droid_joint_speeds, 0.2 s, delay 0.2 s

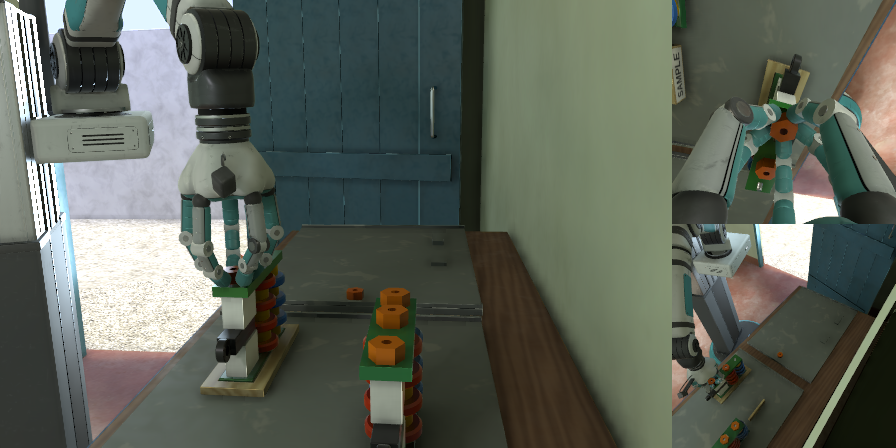R joints 72 54 69 0 57 168, 265 -637 153, 0 0 -100, -50 87 0, 22, tips 0 -19 147, 17 -6 146, 11 15 146, -12 16 146, -20 -6 146. Torso joints 771. Base. Camera 213 -1340 358, 24 95 -22, 97 -25 -3

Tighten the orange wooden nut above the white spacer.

[0.00, 0.00, 0.00, 0.00, 0.00, 0.00, 0.87, 0.000, -0.031, 0.014, 0.032, -0.010, 0.016, 0.024, 0.027, 0.017, -0.018, 0.044, 0.021, -0.049, -0.015, 0.024, 0.000, 0.000, 0.000, 0.00]
